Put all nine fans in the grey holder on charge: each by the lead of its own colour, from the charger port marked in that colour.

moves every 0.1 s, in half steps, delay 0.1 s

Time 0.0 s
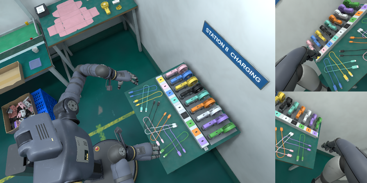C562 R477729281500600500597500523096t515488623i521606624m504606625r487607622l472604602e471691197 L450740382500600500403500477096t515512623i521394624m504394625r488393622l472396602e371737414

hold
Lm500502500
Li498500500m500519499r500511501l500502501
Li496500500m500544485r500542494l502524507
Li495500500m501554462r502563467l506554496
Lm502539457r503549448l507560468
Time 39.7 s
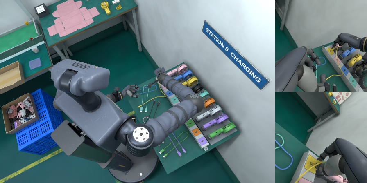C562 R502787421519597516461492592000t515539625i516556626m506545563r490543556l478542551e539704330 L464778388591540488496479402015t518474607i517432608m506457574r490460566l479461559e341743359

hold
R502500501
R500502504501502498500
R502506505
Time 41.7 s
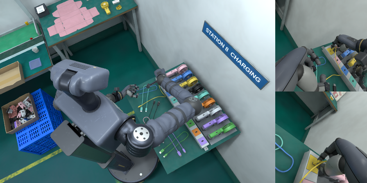C562 R502790421520597517467490594000t512541624i516556626m506545563r490543556l478542551e538709329 L464778388591539488496480402015t518474607i517432608m506457574r490460566l479461559e341743359

R508526492
R508520492
R506520492
hold
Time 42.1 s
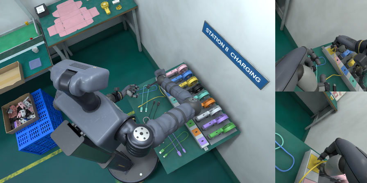C562 R502791421520597517467490594000t512541624i516557626m506545563r490543556l478542551e537710329 L464778388591539488496480402015t518474607i517432608m506457574r490460566l479461559e341743359

hold
R506512492t507529486i507467483m500500501 L499506491499496508500t500499499i500502499
R506504492t505514494i504482492m500498503r500499502l501498502 L497512481499492517500t500496498i501504498m500500499r500500499l500500499
Rt503496500i500499498m500500506r500498507l501498506 L497514477500490522500t500499500i500501500m500500501r500500501l500500501
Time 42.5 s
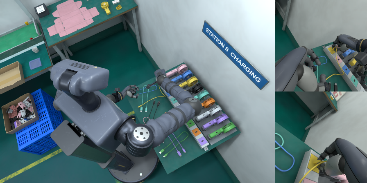C562 R502791421520597517467491594000t512541624i516557626m506545564r490543556l478542551e538710329 L463779387590543489499479402014t518473606i518433607m506457574r490460566l479461559e341743359

R505504493t502489501i498505499m500500506r500498508l501498507 L496512474501490524500t500497499i500503499m500500499r500500499l500500499
R503496493t501487501i496505499m500500506r500499506l500499505 L496508474501488524500t500499501i500501501m500500501r500500501l500500501
R504486495t500491501i498503499m500500502r500499503 L494508478499488523500t500499500i500502500m500499500r499500500l501500500
R503470497t500498500i499501499m500500502r500500502l500500501 L496508479499490523500t500500501i500500501m500500501r500500501l500500501
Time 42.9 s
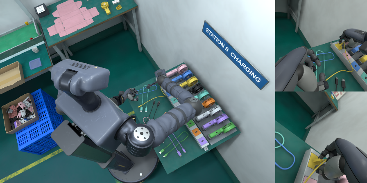C562 R503790420520597516467492594009t515531624i515565626m506544571r490540565l479539559e538709328 L462782382581558497511480403009t518470606i518436607m506457574r490460566l479461559e345746353

R502454496m500500502e518462499 L497508481501490524500e529514471
R503438488498500504500i500499500 L497506481501490524500
R505430478494498510500m500500502 L495506481499488523500
R508436471487496521500 L497506481499488523500
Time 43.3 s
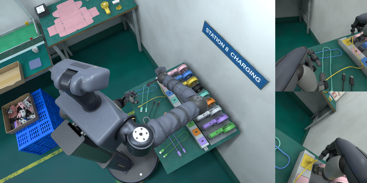C562 R504779418518597515468492594009t515530624i515564625m506544573r490540566l479539559e542702327 L460784378569572502522482404009t518470607i518436608m506457575r490460566l478461560e351748346

R509448467484496528500i500499500 L497508481499490523500e538516481
R509460469482496532500 L499508482501490524500e538518503
R510468472482496534500e517458481 L498510484502490522500e540518508
R509472473483496534500e518500466 L497510486500490522500e541518506
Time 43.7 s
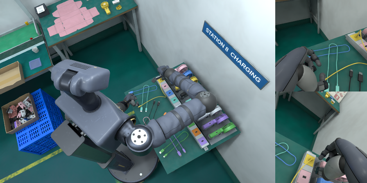C562 R505769411498600503466496594008t515530624i515564625m506544574r490540566l479539559e548686324 L459786374555583508532487406009t518470607i518436608m506457575r490460566l478461560e360752341

R509474469483496534500 L496510483499490523500e542514494
R509474467482494534500 L497512481499488523500e543510481
R510474465481494535500 L499514482499488523500e543506475
R508472464481494535500 L497518486501490524500
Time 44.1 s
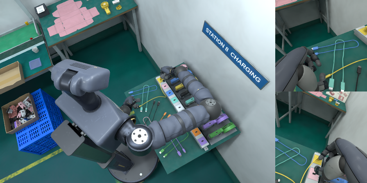C562 R506763403473596490463500593008t515530624i515563625m506544574r490540566l479539559e551689317 L458789370539591511542493409009t518470607i518436608m506457575r490460566l478461560e368755340

R508470466483494534500 L496524488499490523500
R508466464485496531500 L498532488499492517500
R508464464485496526500 L499536491500496511500
R503476477489498515500 L498524495
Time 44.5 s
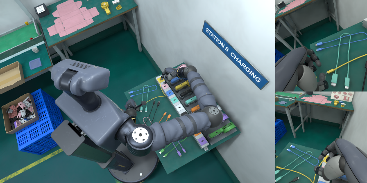C562 R507755395451584477460501592008t515530624i515563625m506544574r490540566l479539559e553694310 L457795368525596513548500412009t518470607i518436608m506457575r490460566l478461560e376755335

R500492494
R500498500499500502500 L497502501
hold
R500502500
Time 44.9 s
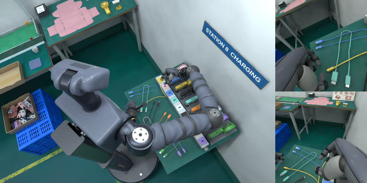C562 R508753393447581474459502591008t515530624i515563625m506544574r490540566l479539559e553695308 L457797368523596513548500412009t518470607i518436608m506457575r490460566l478461560e377755335

hold
hold
L500522506
L500542511
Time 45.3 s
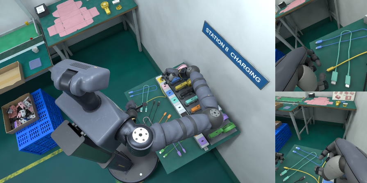C562 R508753393447581474459502591008t515530624i515563625m506544574r490540566l479539559e553695308 L457798368524596513548500412009t518470607i518436608m506457575r490460566l478461560e377755335

L500542511
L502532505
L507518505
L510506506
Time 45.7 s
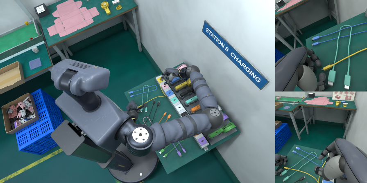C562 R507753393447581474459502591008t515530624i515563625m506544574r490540566l479539559e553695308 L457806369523596513548500412009t518470607i518436608m506457575r490460566l478461560e377756336

L512500507
L512500507e511506511
L507502503
L500506500
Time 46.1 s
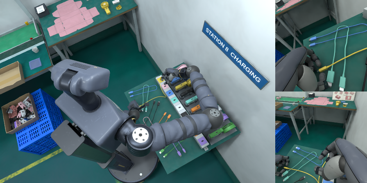C562 R507753393447581474459502591008t515530624i515563625m506544574r490540566l479539559e553695308 L459806371524596513548500412009t518470607i518436608m506457575r490460566l478461560e380757337

hold
hold
hold
Lt499496500i500504500
Lt499495500i500505500
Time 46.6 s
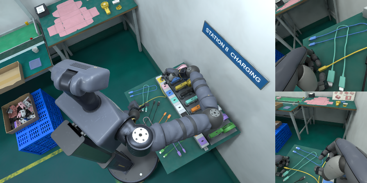C562 R507753393447581474459502591008t515530624i515563625m506544574r490540566l479539559e553695308 L459807371524596513548500412009t518470606i518436608m506457575r490460566l478461560e380757338

Li501505500
Li501505500
Li500505500
Lt500498500i500505500
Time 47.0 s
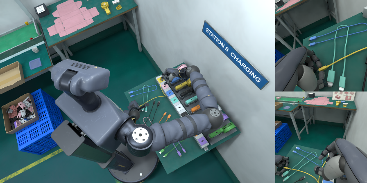C562 R508753393447581474459502591008t515530624i515563625m506544574r490540566l479539559e553695308 L459807371524596513548500412002t517466606i519442608m506457574r490460566l478461560e380757338

Lt500498500i500505500
Lt500501500i500501500
Lt501499499i501502498m500500499r500500499l501500499
Lt501496498i501504497m500500497r500500497l501500497
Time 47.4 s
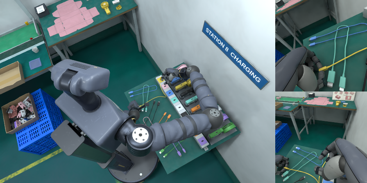C562 R507753393447581474459502591008t515530624i515563625m506544574r490540566l479539559e553695308 L459807371523596513548500412000t517465606i519445609m507457574r490460566l478461560e380757338

Lt501495497i501505497
Lm500500497r500500497l501500497
Lt500497499i500504498m500500497r500500497l501500497
Lt500499500i500503499m500500497r500500497
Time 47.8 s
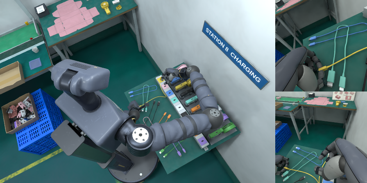C562 R507753393447581474459502591008t515530624i515563625m506544574r490540566l479539559e553695308 L459807371523596513548500412000t518464605i519446607m507457571r490460563l479461557e380757338

Lm500500497r500499497l500499498
R498502499 L500498500t500497499
R495512496496502498500 L504482502t500494498i501505497m500499498l500499499
R490524494494506498500 L509464504502502496500i501506496m500500497r499499498l500499498
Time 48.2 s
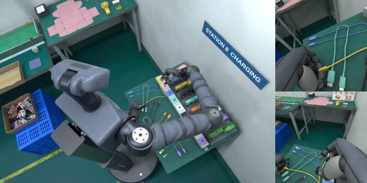C562 R507753393447581474459502591008t515530624i515563625m506544574r490540566l479539559e553695308 L459807371523596513548500412000t518465606i519446608m507457568r490459559l479460554e380757338

R489530491493510497500 L520454508502504486500t501493497i502507496m500500497
R487530490491514496500 L527450513502506475500m500499497r500499498
R489530491489514495500e502490501 L534456517503508467500i501507496l500499499
R488530493487514495500 L537464515504508465500r500499499
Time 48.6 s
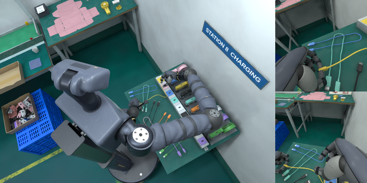C562 R505759391447581473466508594008t515530624i515563625m506544574r490540566l479539559e553696307 L464797373533593513546496411000t518464606i520446608m507456564r490458557l479459552e379757338

R486532492489514495500 L538472518505510463500
R484532491491512496500 L540476519505510463500e479502535
R485532489491510496500 L538478518505508463500i502508495r500499499e481502535
R485530489493508497500 L536480517505508463500i502507496
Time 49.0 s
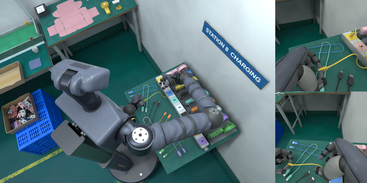C562 R502766389447580472476518595008t515530624i515563625m506544574r490540566l479539559e553694309 L473790376558580513537488408000t518464606i519446608m507455563r490458557l478458551e374757344

R487526490 L536484517505510463500i501507496
R486522492 L536484517504510465500t501492496i500508495
R488520493 L536482517503508467500t501490496i501510494
R489516495 L532482516502508468500t501494497i501507495m500500499l500500499
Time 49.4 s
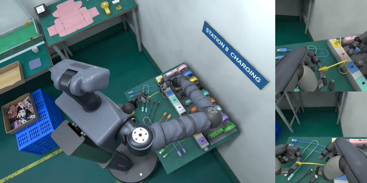C562 R499772387447580471479521596008t515530624i515563625m506544574r490540566l479539559e553696309 L482786380579561510527482405000t517464606i519446608m507455563r490457556l478458551e371757350

R493510497 L518488508501506481500
L506496502
hold
hold
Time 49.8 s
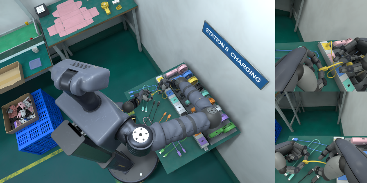C562 R497774386447580471479521596008t515530624i515563625m506544574r490540566l479539559e552697309 L487783382587549508520480404000t517464606i519446608m507455562r490457556l478458550e370757353

R486496496501508498500
R472496490501516498500e506472500
R465502485500514500500e504474506
R468512484501510503500e500490506
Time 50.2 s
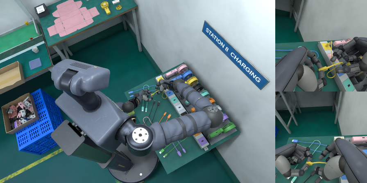C562 R494774385446580475486521597008t515530624i515563625m506544574r490540566l479539559e553694309 L487783382587549508520480404000t517464606i519446608m507455562r490457556l478458550e371757354

R474516489
R483514493500500500500
R491508496
hold
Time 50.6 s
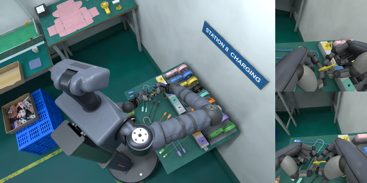C562 R489777383445580477489520597008t515530624i515563625m506544574r490540566l479539559e553693311 L487783382587549508520480404000t517464606i519446608m507455562r490457556l478458550e370757353

hold
hold
Rm499500500
Rt500505500i500496500
hold
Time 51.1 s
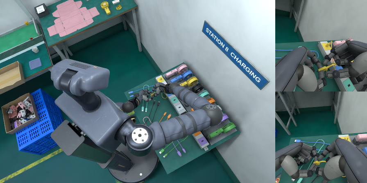C562 R488777383445580477489520597008t515530624i515563625m506544574r490540566l479539559e553693311 L487783382587549508520480404000t517464606i519446608m507455562r490457556l478458550e370757353

Rt500505500i500495500
Rt500505500i500495500
Rt501505500i501495500m501500500
Rt501506500i501495500
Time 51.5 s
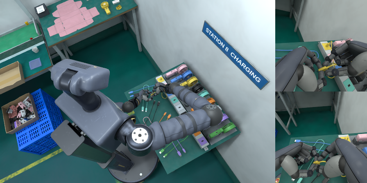C562 R489777383445580477489520597001t514535625i516558626m506544574r490540566l479539559e553693311 L487783382587549508520480404000t517464606i519446608m507455562r490457556l478458550e370757353

Rt501501500i501494500 Lt502492497i502508496
Rt501506498i501494498 Lt502490496i502509495
Rt501512496i501489496m500500498r500500498l500500498 Lt502489495i502511493
Rt501517495i502486495m500500497r500500497 Lt502488493i501512491
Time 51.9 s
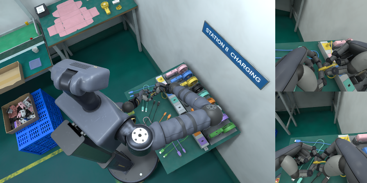C562 R489777383445580477489520597000t515536625i516555626m507544574r490540566l479539559e553693311 L487783382587549508520480404000t518464606i521447608m507455562r490457556l478458550e370757353

Rm500500497r500500497l501500497 Lt502486492i501514490
Rm500500497r500500497 Lt502485492
Rt502515495m500500497r500500497l501501497
hold
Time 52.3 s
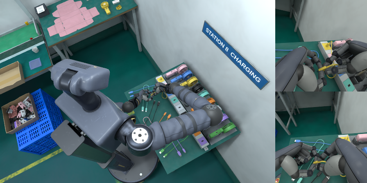C562 R489777383445580477489520597000t514538625i516555626m507544570r490540562l479539556e553693311 L487783382587549508520480404000t517464606i519446608m507455562r490457556l478458550e370757353

Rm500500497r500500497l500500498
Rm500500497l500500498
Rm500500497r500501497l500500498
hold
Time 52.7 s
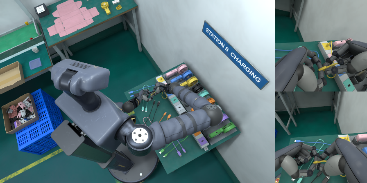C562 R489777383445580477489520597000t514538625i516555626m507544567r490540559l479540553e553693311 L487783382587549508520480404000t517464606i519446608m507455562r490457556l478458550e370757353

Rm500501497l500501499 Lt502489494i502511493
Rr499501499l500501499 Lt501496498i501504498
Lt500501500i500499500
Lt500502500i500498500
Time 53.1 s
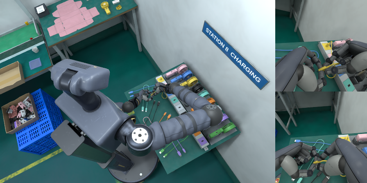C562 R489777383445580477489520597000t514538625i516555626m507545563r490541557l479541552e553693311 L487783382587549508520480404000t517464606i519446608m507455562r490457556l478458550e370757353

Rr500501499l500501499 Lt500504500i500496500
Lt500505500i500496500
Lt501510500i499488499m500501505r500502504l500502504
Lt501509500i498488499m500502507l500501503
